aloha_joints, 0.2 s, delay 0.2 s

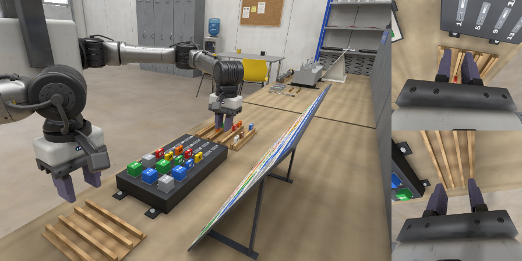R joints 86 38 -80 93 87 -97 55, 564 -197 134, 0 0 -100, 0 -100 0, 40. L joints 89 43 -91 81 90 -89 -51, 611 287 102, 0 0 -100, -100 -1 0, 22. Torso joints 279. Base. Camera 928 -386 409, -49 77 -41, 84 55 3
[1.558, 0.744, -1.586, 1.414, 1.569, -1.546, -0.895, 0.23, 1.493, 0.671, -1.401, 1.632, 1.521, -1.694, 0.952, 0.42, 0.279, 0.000, 0.000, 0.000]

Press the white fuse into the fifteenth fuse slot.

[1.526, 0.756, -1.609, 1.230, 1.565, -1.496, -1.083, 0.23, 1.494, 0.672, -1.401, 1.632, 1.522, -1.695, 0.952, 0.42, 0.279, 0.000, 0.000, 0.000]
